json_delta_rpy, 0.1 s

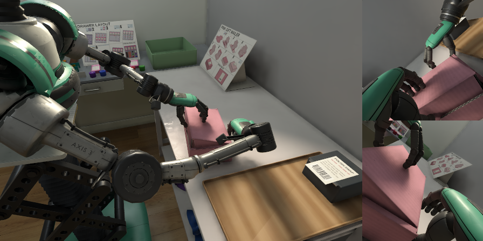R 595 -114 839, 7 31 -95, 18 93 32, 50, tips 15 14 125, 21 79 125, 4 79 125, -12 80 122, -28 82 110. L 480 -16 883, 29 -5 -95, -94 17 -30, 55, tips 14 -11 124, 21 -79 126, 4 -82 126, -13 -76 122, -27 -76 109. Base. Camera 274 -613 1346, 20 78 -59, 96 -27 -3

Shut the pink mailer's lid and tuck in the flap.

{"right": {"position": {"x": -0.4, "y": -8.5, "z": 4.4}, "grip": 0.46, "thumb": {"thumb_x": 0.0, "thumb_y": 4.0, "thumb_z": 0.0}, "index": {"index_x": 0.0, "index_y": -2.4, "index_z": 0.0}, "middle": {"middle_x": -0.1, "middle_y": -4.4, "middle_z": 0.1}, "ring": {"ring_x": 0.0, "ring_y": -2.6, "ring_z": 0.0}, "little": {"little_x": 0.0, "little_y": -3.0, "little_z": 0.0}}, "left": {"position": {"x": -0.5, "y": 0.4, "z": -2.1}, "rotation": {"roll": 0.1, "pitch": 1.5, "yaw": 0.0}, "grip": 0.41, "thumb": {"thumb_x": -0.3, "thumb_y": 2.4, "thumb_z": 0.0}, "index": {"index_x": 0.0, "index_y": -1.4, "index_z": 0.1}, "middle": {"middle_x": -0.3, "middle_y": -2.0, "middle_z": -0.2}}}
